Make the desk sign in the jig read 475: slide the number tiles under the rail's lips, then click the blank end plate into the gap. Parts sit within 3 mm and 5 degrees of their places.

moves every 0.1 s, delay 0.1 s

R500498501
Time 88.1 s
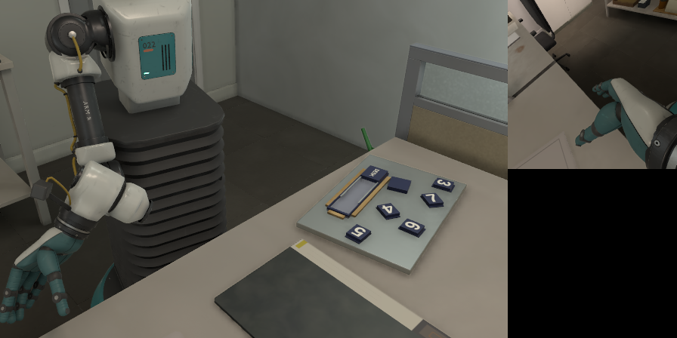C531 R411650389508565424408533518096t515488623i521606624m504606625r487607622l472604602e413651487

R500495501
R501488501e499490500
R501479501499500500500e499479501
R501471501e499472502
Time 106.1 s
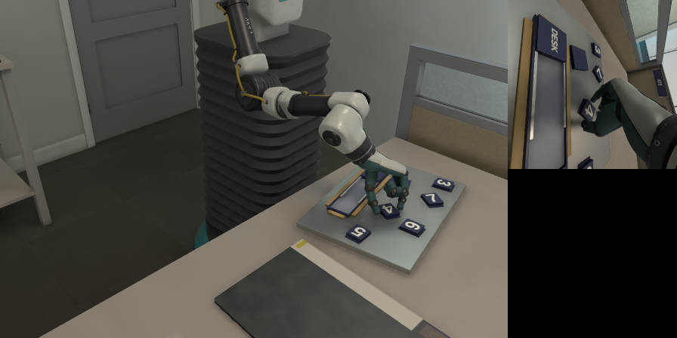C531 R575659475513591462596498528027t515518624i515576625m506544574r490540566l479539559e503620550

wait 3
Rt500505500i500496500
hold
Rt500505500i500496500
Rt500505500i500496500
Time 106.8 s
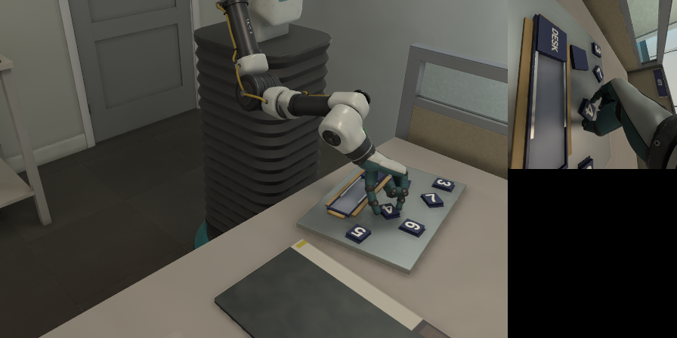C531 R575659475513591462596498528023t515520624i515573625m506544574r490540566l479539559e503620550

R501499501500500500500t500505500i500496500
Rt500505500i500496500
Rt501501499i500499500
Rt501506499i500497500m500500499r500500499
Rt501507498i500495499m500500497r500500497l500501498
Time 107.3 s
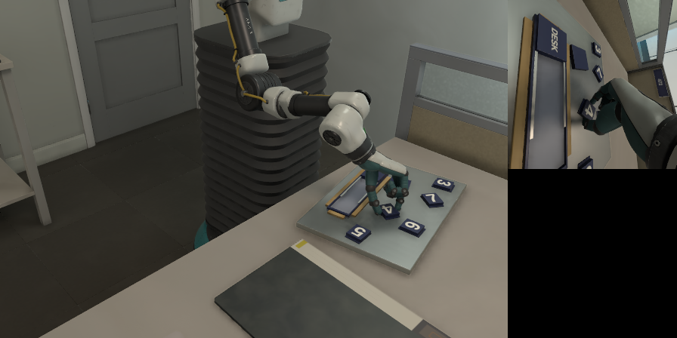C531 R575659475512591462596499528021t514521625i515570625m506544574r490540566l479539559e503620550

R500499502t501508499l501500497
R500498502i501495499m500500497r500500497l501500497
R500494501i501496499m500500497r500500497l500500498
R500488501t502505499m500500497l500501498
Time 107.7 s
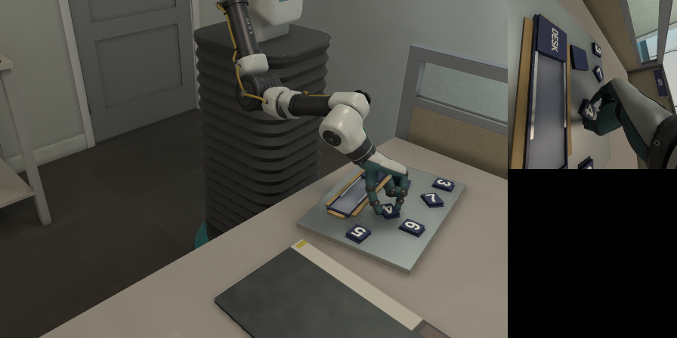C531 R575659475513592462596499528019t514523624i515570625m506544571r490540563l479539556e503620550

R500481501t501504499m500500497r500501498
R498480502500499500500
R496481502501497500500r500501499
R492486502501495501500
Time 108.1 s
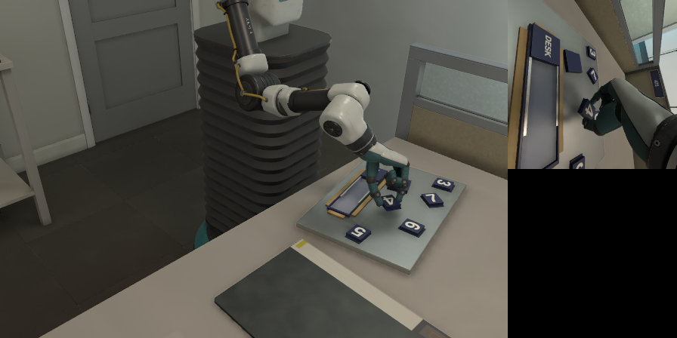C531 R575653476513592462596498529019t515523624i515570625m506544568r490541561l479540555e502619549

R489491503502492501500
R484496504502488501500
R480498504503485501500
R478499505503483502500
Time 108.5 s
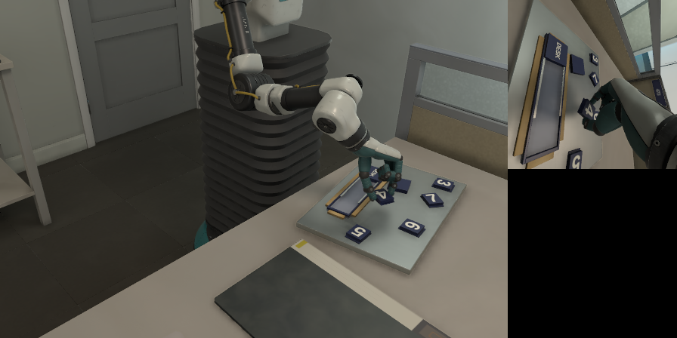C531 R568650477517593467590499545019t515523624i515570625m506544567r490541560l479540555e496617544

R477498505504482502500
R477497506504482502500
R477497506503482502500
R479497505503483502500
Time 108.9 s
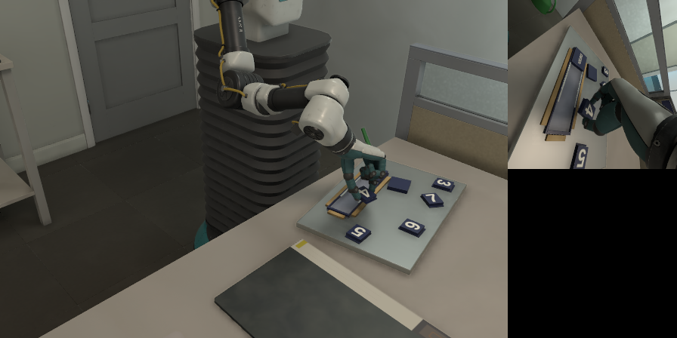C531 R560650479522595476577499563019t515523624i515570625m506544567r490541560l479540555e491615539

R481498505503485503500
R484499504502488503500
R489502504501491502500
R493504502501494501500
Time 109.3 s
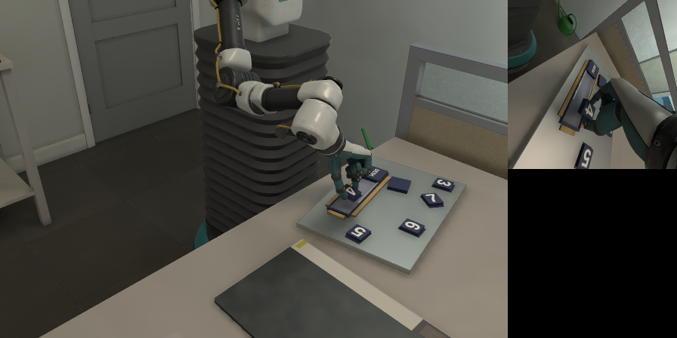C531 R553651480522596483563499578019t515523624i515570625m506544567r490541560l479540555e489611535

R496507502501497501500
R498506502
R499505502t499505500m500500501
R500502501
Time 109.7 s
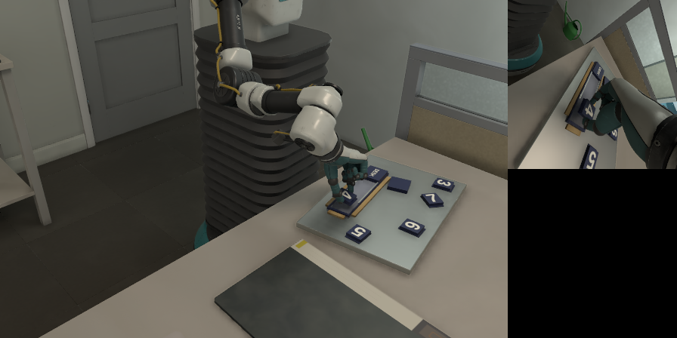C531 R551654481522596485560498580019t515522624i515570625m506544568r490541560l479540555e490611534

hold
hold
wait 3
R500500502
R500502502499500500500
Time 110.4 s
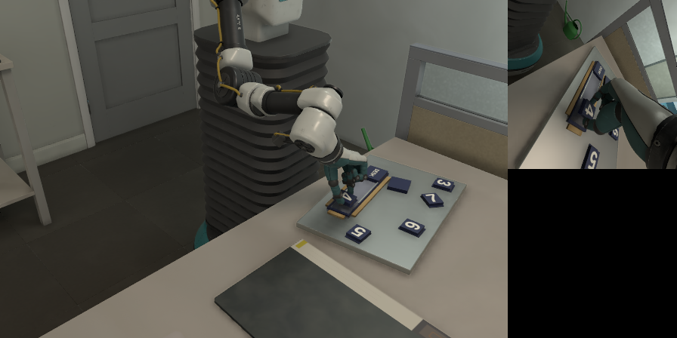C531 R551654481522596485560499580019t514523625i515570625m506544568r490541560l479540555e490611535

R500503501499501499500
R500504501499502499500
R500503501t501504499i500498500
R501502500
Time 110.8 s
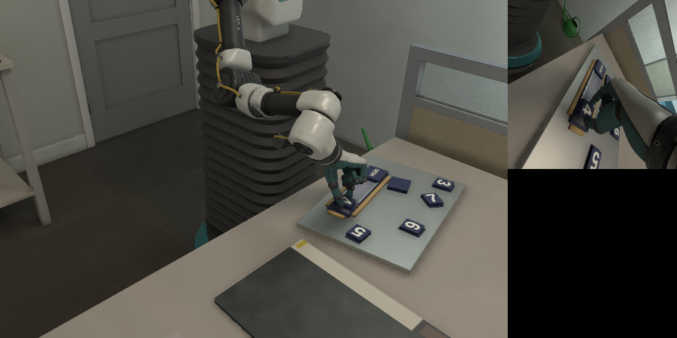C531 R552656481523596484561499579013t514527624i516566624m506544568r490541560l479540555e489612535

R501503500499500499500
R500503501498500498500i500498500
R498504502496500495500t501501500i500497500m500500499
R497505503494500493500t501502500
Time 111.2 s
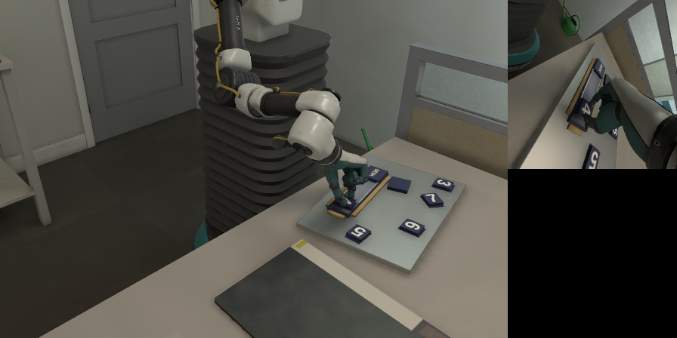C531 R552656480526595482561499579011t514529623i515566625m506544568r490541560l479540555e489612535

R496506503495500495500r500501499l500500499
R497506502497500497500m500501499
hold
R498506501500500500500
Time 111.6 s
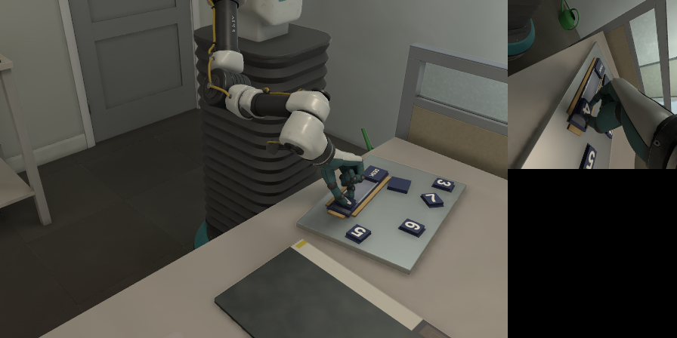C531 R552656481533591476561498579008t514531623i515565625m506544567r490542560l479540554e483614537

R497506501500500500500
hold
hold
hold
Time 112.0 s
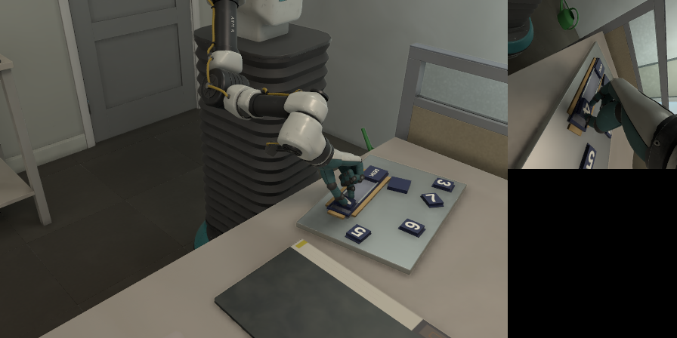C531 R552656480535591476561498579008t513532623i515566625m506544566r490542560l479540554e482614538

R498505501500501502500
R499505501500503502500
R500505500500505501500
R500504499500506501500
R501504498500506501500
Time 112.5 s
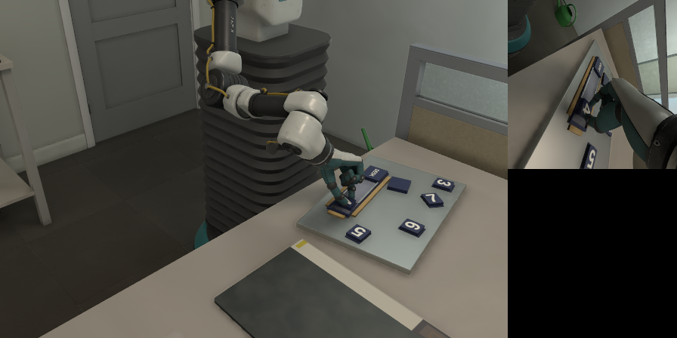C531 R552656480533591475564498577008t513531623i515566625m506544566r490542560l479540554e481614538

R502504498500506501500
hold
hold
R499503501t502502500i501496500l500501500
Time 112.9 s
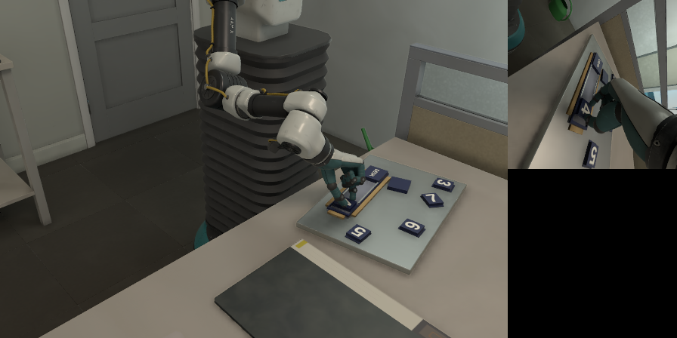C531 R553657480531591473569498572009t514531623i515565625m506544566r490542560l478540554e481615539

hold
hold
R499504501t501502500
R499504501500501501500
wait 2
R499503501
R499501501t501499500i500500499m500500502r500499501l501499501
R499499501t501493500i500506500m500501503r500500502l501498503
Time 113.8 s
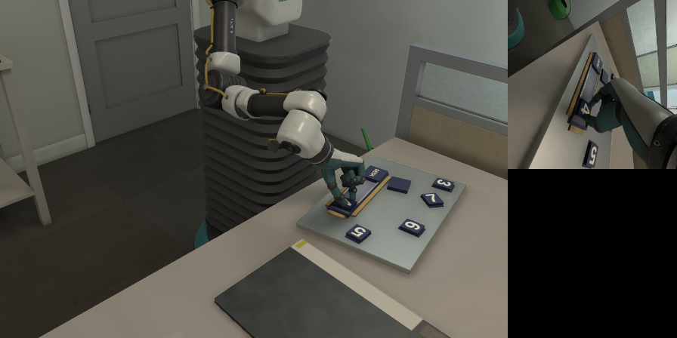C531 R553657480531591472569498572008t514531624i515564625m506544566r490542560l478541554e480615539

R499498501500499501500t501489501i500510501m500499507l500499502
R499497502500496501500t501488501i500511501r500500502l500500502
R499497503500494500500t502490501r499500502l500500502
R499497504500493500500t502493500i500502500m500500502
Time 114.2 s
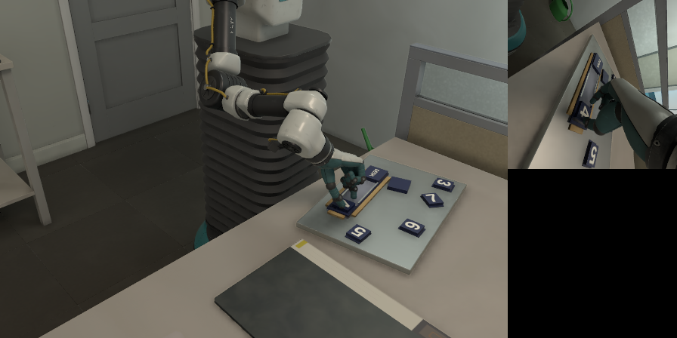C531 R552656480531591473568499573021t514522624i515573626m507544572r490542562l478540556e481615539

R498497503500492500500t502495500r500500502l500500502
R498499503500493501500r500500502l500500502
R499501503500496501500t500501500
R500502502t500503500r500499501
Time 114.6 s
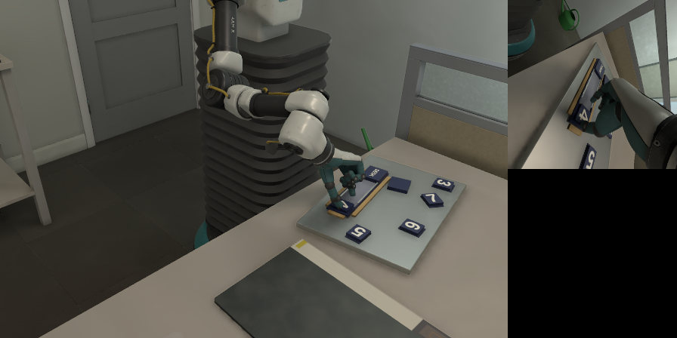C531 R552656481533591477560499580029t516516624i515575626m507544574r490541564l478539558e482614538

R500503502500499500500t500504500r500499501
R500503501501500499500t501504500
R501503502503500498500
R501501502507500495500
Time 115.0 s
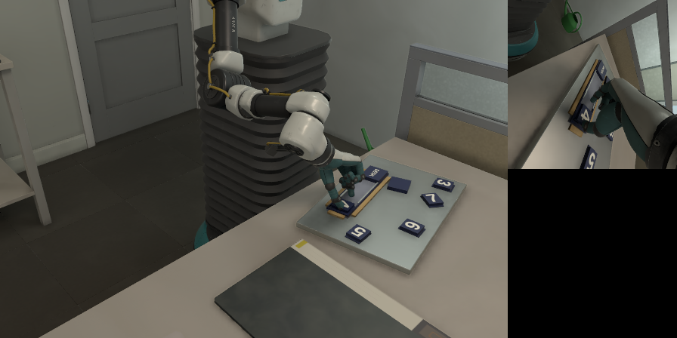C531 R552657481534591477558499581027t513517624i515575626m507544574r490540566l478539559e483614538

R503500504511500493500
R505499507513500491500t504503501
R508500511513500491500t504503501
R511501515510500493500t505502501
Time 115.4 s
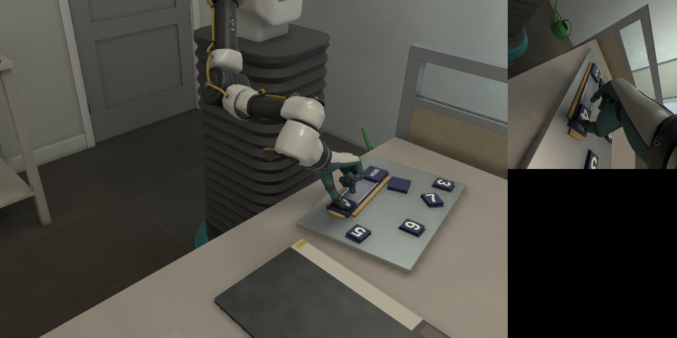C531 R553656483543590490557482580024t513520624i515575626m507544574r490540566l478539559e482612535

R513502518506500496500
R514502519t505499500
R514503520t505498500
R513503520t505497500
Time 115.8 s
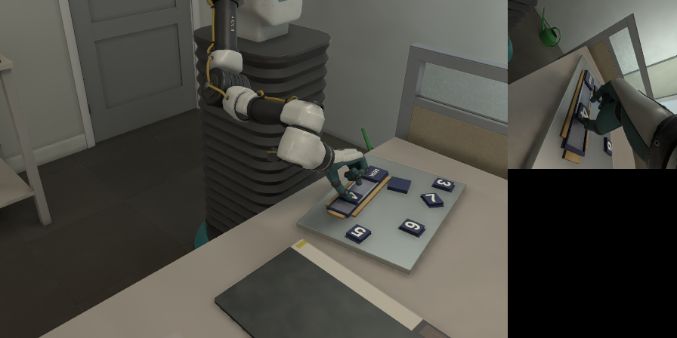C531 R557655489547588495556474578021t514523624i515575626m507544574r490540566l478539559e482613537

R513503520t505496501
R513503520t505495501
R513503520
R512503519502500500500t506495501
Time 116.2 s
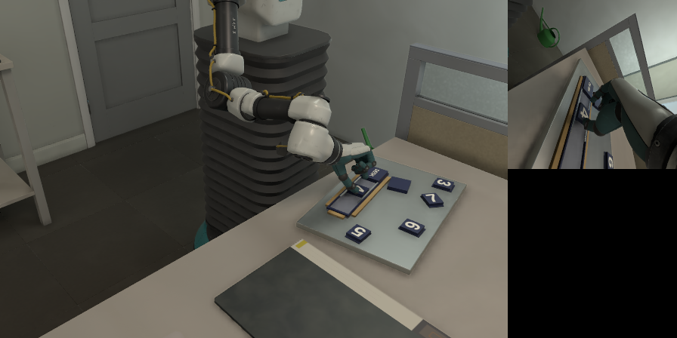C531 R563655497547588495556474579023t514521624i515575626m507544574r490540566l478539559e484618543

R511503517t506495501
R509504514
R507504511t507496501
R504504508
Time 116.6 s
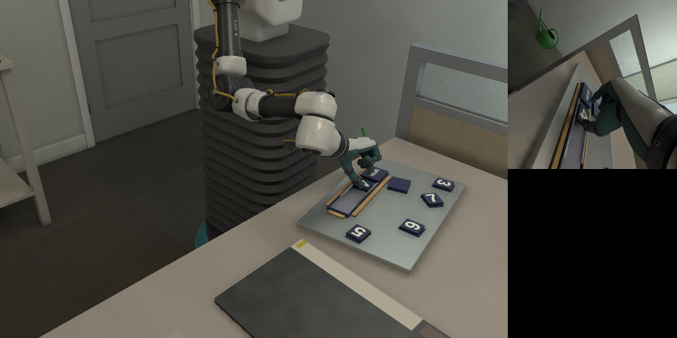C531 R567655502547588496556474578025t514519624i515575626m507544574r490540566l478539559e486620546

R503504506
Rt507496501
hold
hold
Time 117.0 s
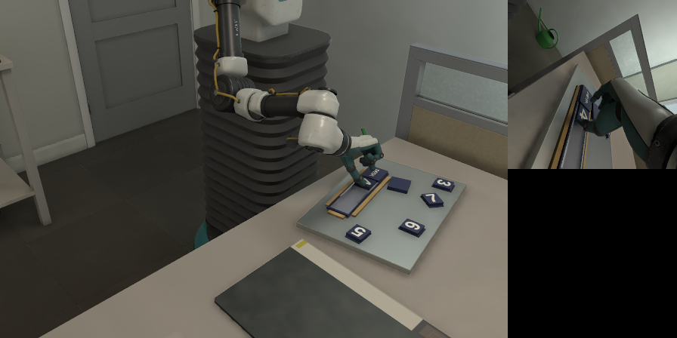C531 R568655504547588496556474579025t514519624i515575626m507544574r490540566l478539559e486620547

hold
Rt508497501
Rt508497500
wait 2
R500502502t508495501i500501500
R500498502t508495501
R502492501501501500500
R504488500500503501500
